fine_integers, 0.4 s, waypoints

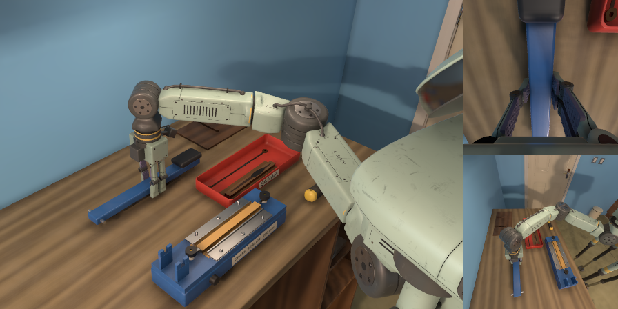R 808 198 28, 0 0 -100, -96 -29 0, 35. Base. Camera -89 557 793, 68 -46 -57, -53 -84 4
80793,19804,2792,-25239,18686,-83,3504,0,0,0

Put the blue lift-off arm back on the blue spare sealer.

79977,19685,13240,-25228,18669,-84,2050,9,0,0
